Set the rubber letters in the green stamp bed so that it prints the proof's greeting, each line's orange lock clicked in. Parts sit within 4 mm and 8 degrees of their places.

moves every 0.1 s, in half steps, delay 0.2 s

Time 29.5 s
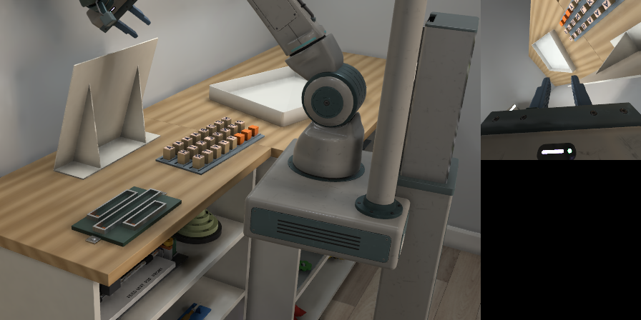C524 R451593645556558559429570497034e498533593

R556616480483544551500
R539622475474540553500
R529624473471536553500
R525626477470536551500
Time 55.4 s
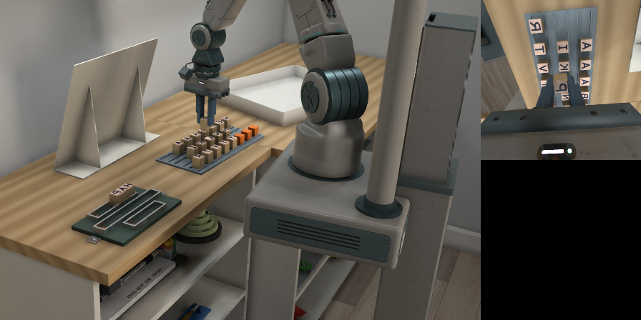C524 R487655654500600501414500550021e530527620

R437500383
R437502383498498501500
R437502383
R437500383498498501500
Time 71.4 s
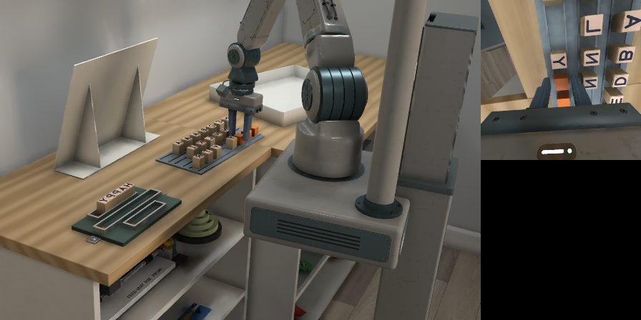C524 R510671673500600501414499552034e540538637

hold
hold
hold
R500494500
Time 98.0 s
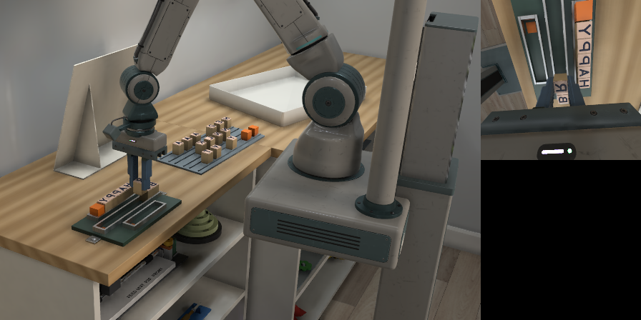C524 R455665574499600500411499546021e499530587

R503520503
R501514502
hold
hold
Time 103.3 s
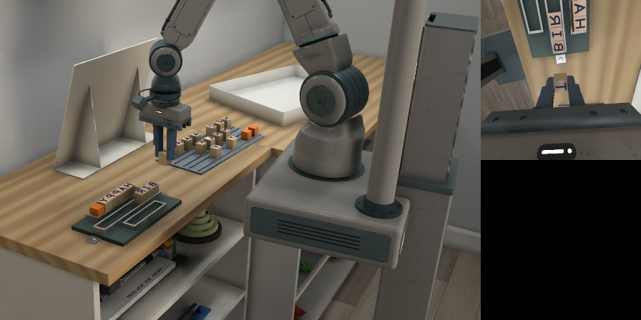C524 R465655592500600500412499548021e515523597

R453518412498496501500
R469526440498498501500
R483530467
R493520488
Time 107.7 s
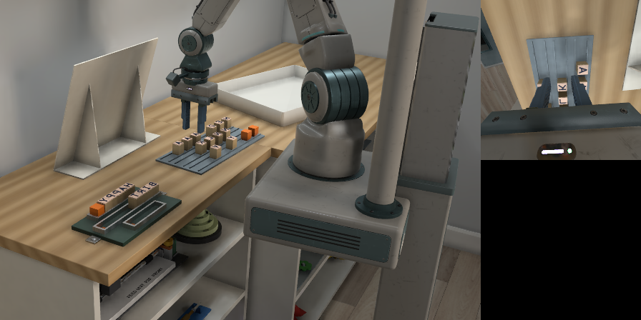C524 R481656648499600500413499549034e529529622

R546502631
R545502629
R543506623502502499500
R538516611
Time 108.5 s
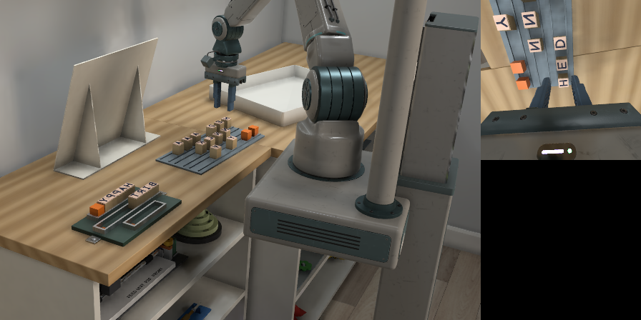C524 R500660698500600500414500551034e542546645

hold
hold
hold
R502512499
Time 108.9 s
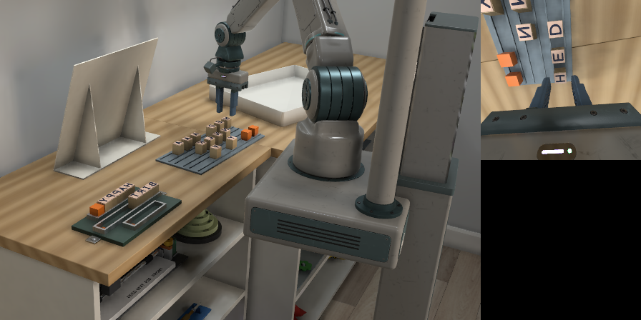C524 R501664702500600500414499551034e542550648

R502526499500502500500
R502534499
R500530500
R499522498
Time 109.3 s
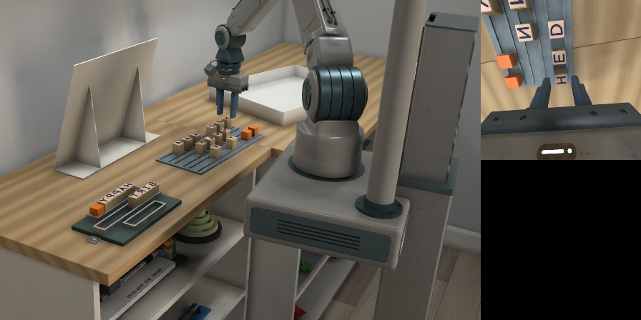C524 R501667702500600501414499552034e542551649

R499514498500500500479
hold
hold
hold
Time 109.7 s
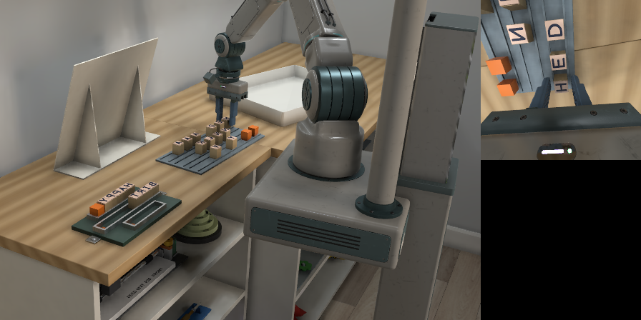C524 R501672702500600500414499552029e541554650

R500494500
R500470500
R499442496500500500490
R489424468
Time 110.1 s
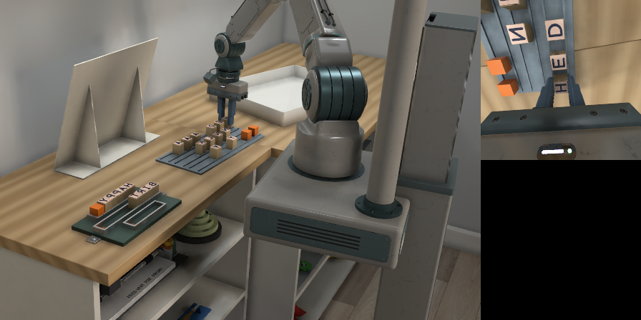C524 R501671702500600500415500552021e541553650

R478424435
R463446403500498500500
R458474384
R455492377499498498500
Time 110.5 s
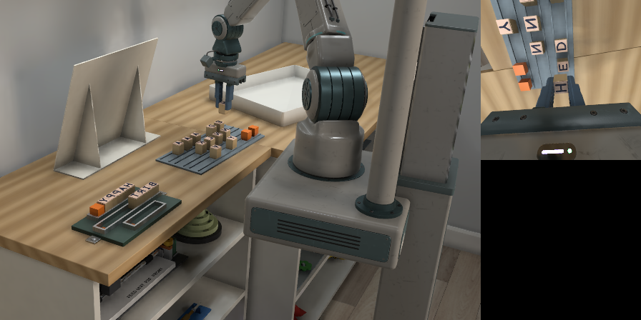C524 R498656693499600501415499552021e542543643

R453498375
R453500375500498500500
R455500374498498501500
R455500374
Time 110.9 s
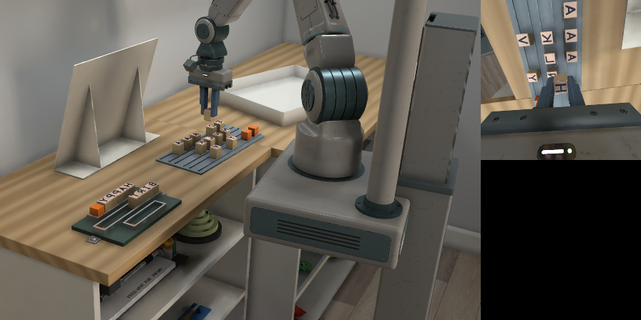C524 R488654667500600501414499551021e536533630

R455500377497498500500
R455500377500496500500
R455500377
R455500374500498500500
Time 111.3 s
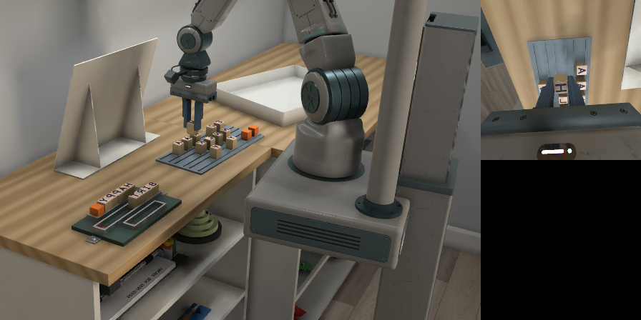C524 R478655641499600500413499549021e528527619

R455500377
R455500377497498500500
R455500377
R455500377500496500500
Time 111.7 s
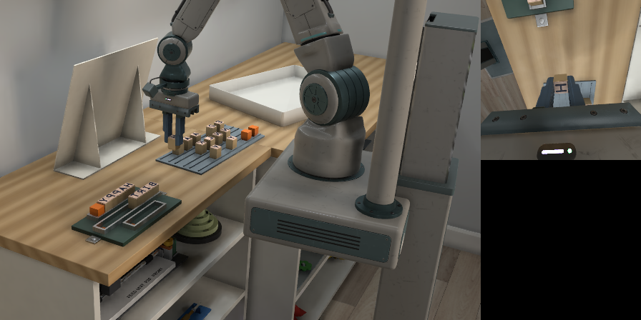C524 R468655614499600501412499548021e520524607

R453500375
R453500375
R454502379498498501500
R460512393
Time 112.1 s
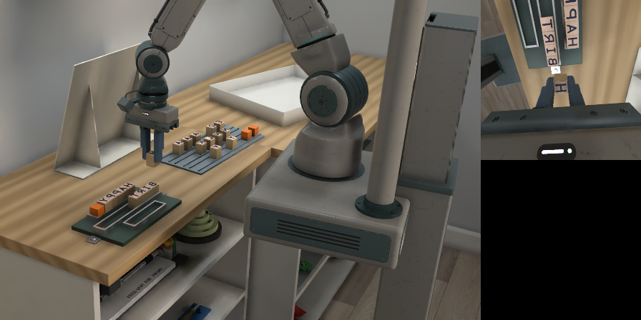C524 R459655588499600501411499546021e511524595

R466520409
R477530438
R487532466
R495520488
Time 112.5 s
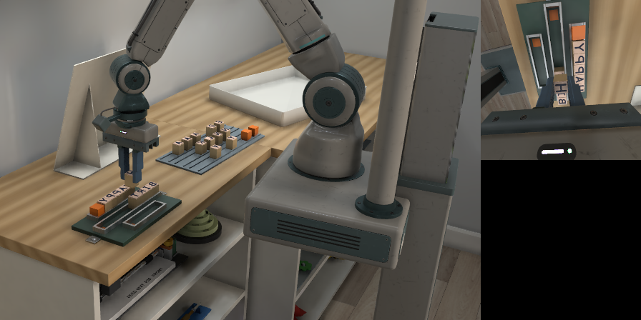C524 R450658566499600500411499546021e502528585

hold
R501500502
hold
hold
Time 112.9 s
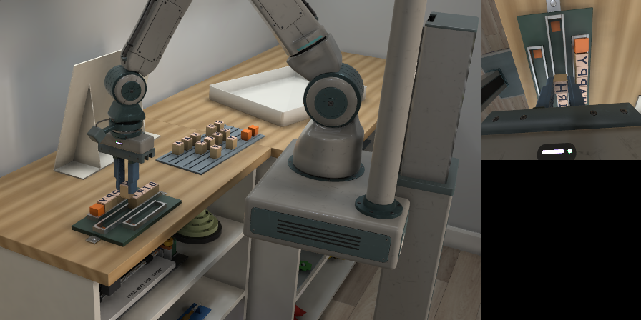C524 R450661563499600500411499546021e497531582

hold
R502510499
R503520500
R501528502502498499500
R501530502
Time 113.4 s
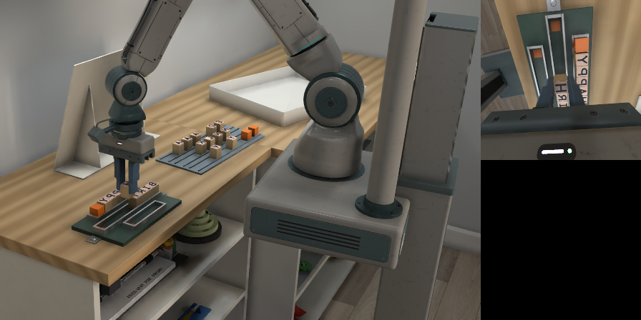C524 R450662563499600500411499546021e497531582

R501530502
R504526505
R503520503
R501512502
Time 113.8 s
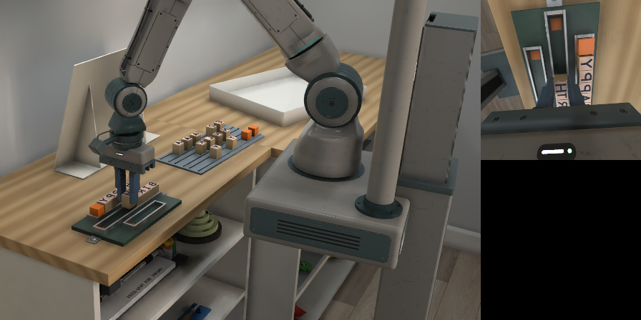C524 R450668564499600500411499545021e493535581

R501506502
hold
hold
R500502500500500500513
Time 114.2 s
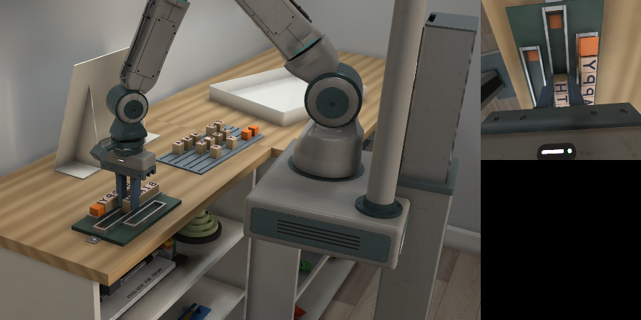C524 R450671564499600500411499545021e491536581

hold
hold
hold
R500482500
R500452503
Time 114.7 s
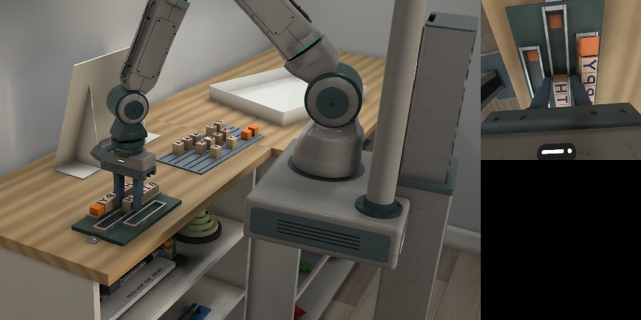C524 R450671564499600500411499545034e491536581

R508432525
R521432566500502500500
R533450602
R543474623499502498500
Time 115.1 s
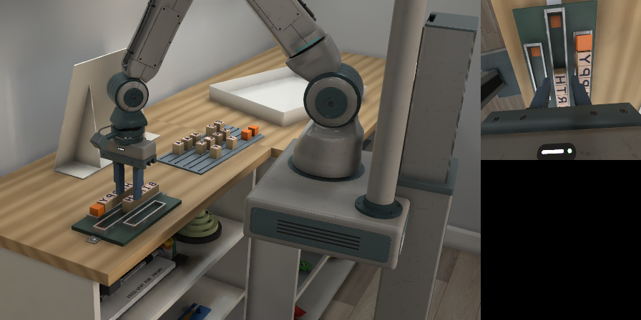C524 R451663566499600500411499545034e497531583

R545492629499502498500
R543498630
R543498630500502500500
R543500630500504500500
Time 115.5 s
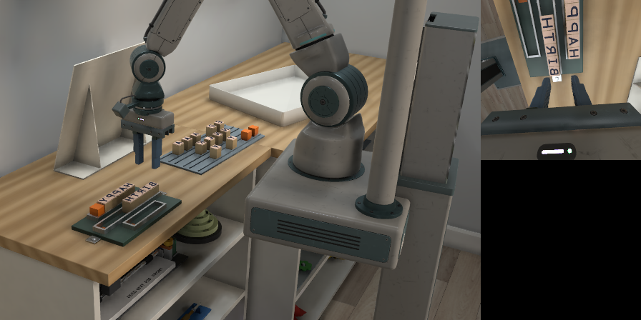C524 R459656590499600500411499546034e509526596

R543500630
R543500630502502499500
R543500630502502499500
R542500632502504499500
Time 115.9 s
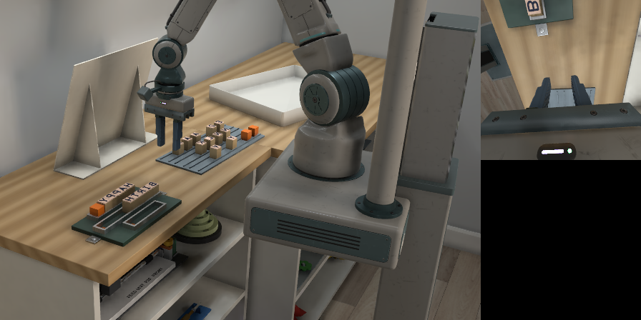C524 R468656618499600500412500548034e518526609

R542500632
R543498630501502502500
R543500630501502502500
R543502630
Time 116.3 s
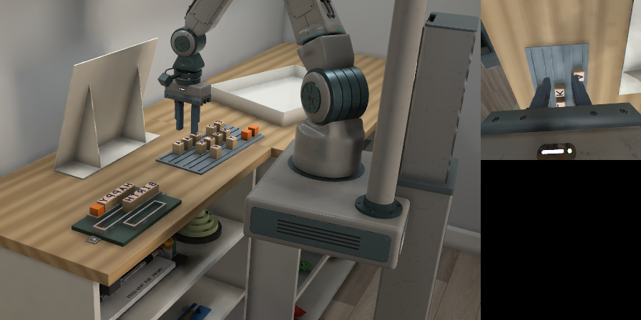C524 R477656645500600500413500550034e526529621

R540508623502502499500e534538560
R535518608e527542558
R527528582500502500500e516540547
R515536550
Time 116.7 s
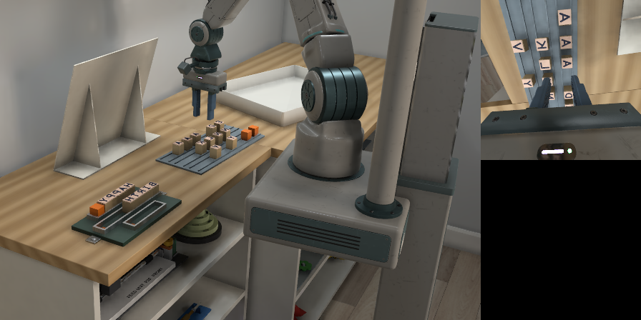C524 R486657672500600500414500551034e535535633

R505530522
R502516506503500500500
hold
R500498500
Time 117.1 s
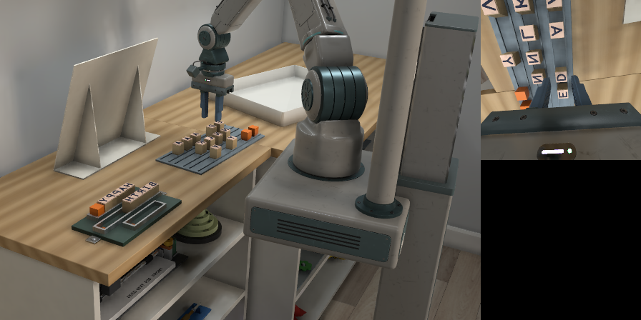C524 R490663685500600500414500551034e536543641

hold
R500508500
R502522499500502500500
R502534499
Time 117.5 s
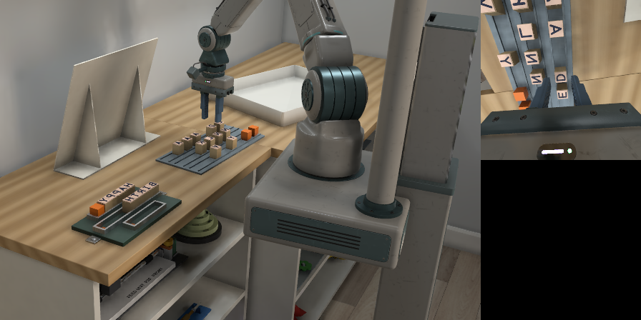C524 R491663685500600501414500551034e536543641

R499536498
R499530498
R500518500
R500510500500500500479
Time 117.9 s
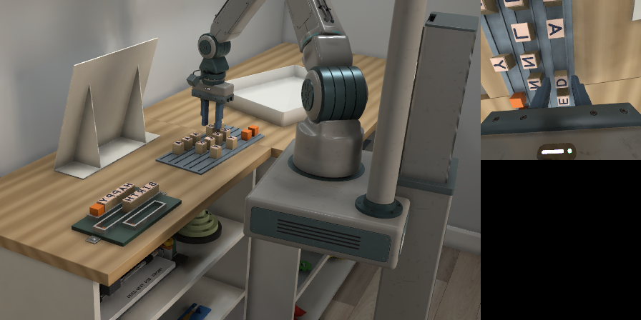C524 R491669685500600501415500552034e534546643

hold
hold
hold
R500484500
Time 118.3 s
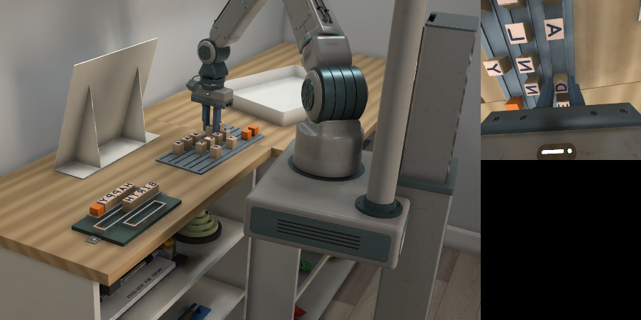C524 R491672685500600501415500552021e533548644

R500456500
R494430484
R483420452
R471434418
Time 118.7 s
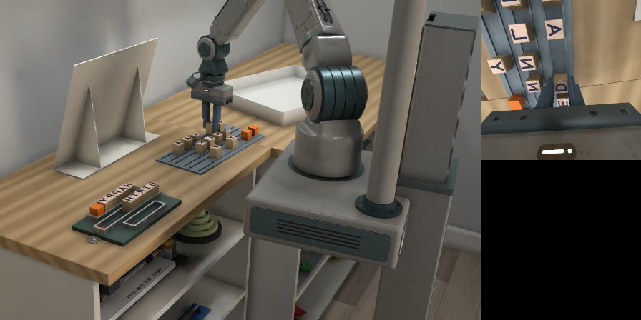C524 R490668685500600501415500552021e535545643

R464462392
R459484378498498501500
R456496375498496501500
R458498374
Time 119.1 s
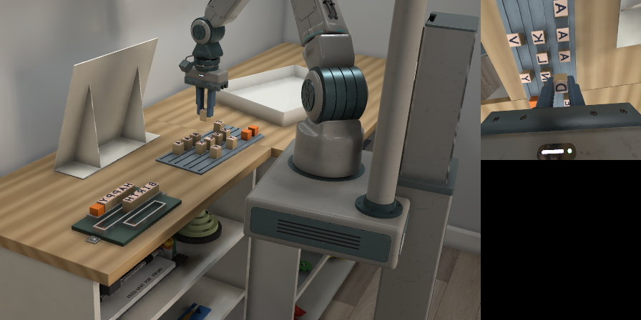C524 R485655669500600501415499552021e534534631

R458500374499498498500
R458500374
R456500375500498500500
R457500377498496501500
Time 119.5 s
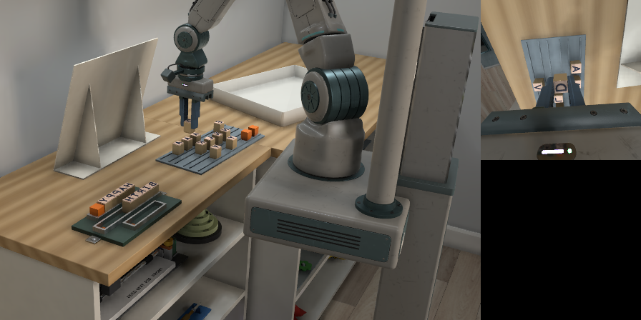C524 R476654643500600501414499550021e527528619

R459500376
R459500376
R458500374500498500500
R456500375500496500500
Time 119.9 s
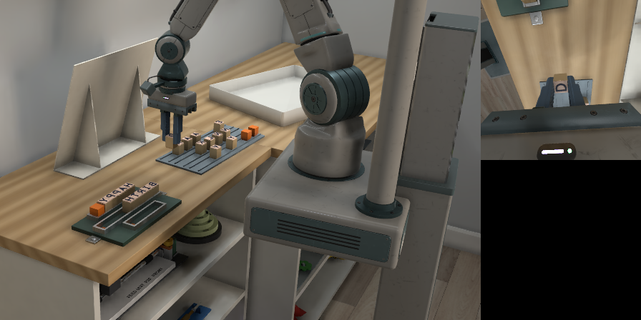C524 R467655616499600500413499549021e518525608

R456500375
R456500375498498501500
R456502375498498501500
R460506383500498500500
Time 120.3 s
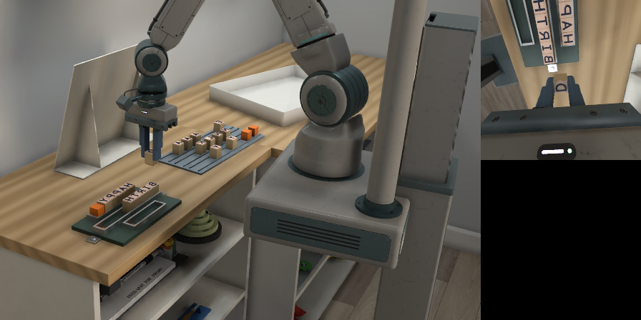C524 R458655590499600500412499547021e510525596

R465514399500498500500
R473524424
R484532453
R492528478
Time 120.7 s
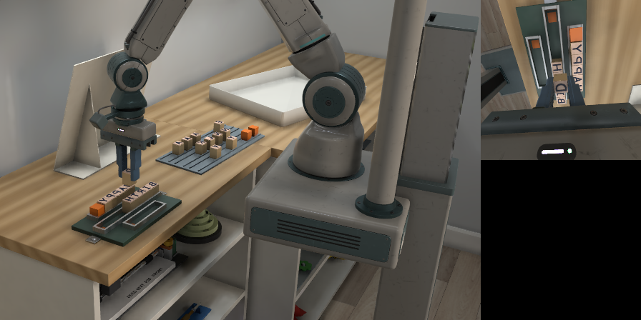C524 R449656565499600500411499546021e501528584

hold
hold
hold
hold
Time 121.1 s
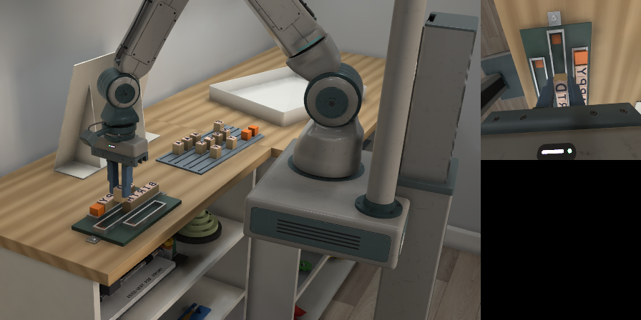C524 R447661559499600500411499546021e495532580

R502502499499498498500
R505504496
R503510497
R502518499
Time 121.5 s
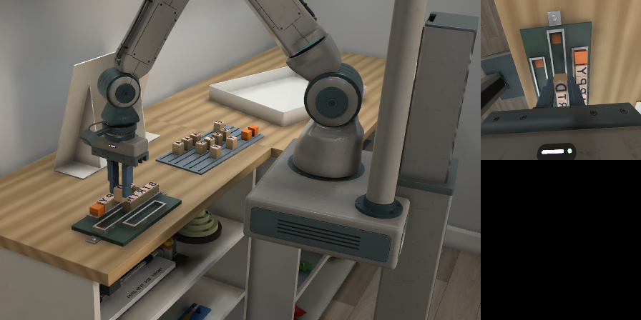C524 R447661559499600500411499545021e495532581

R501526502
R500530503
R503530503
R503526503
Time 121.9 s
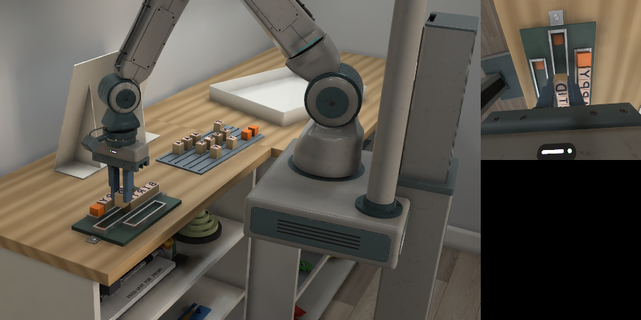C524 R447665558499600499411500545021e493534580

R503520503
R501514502
hold
hold
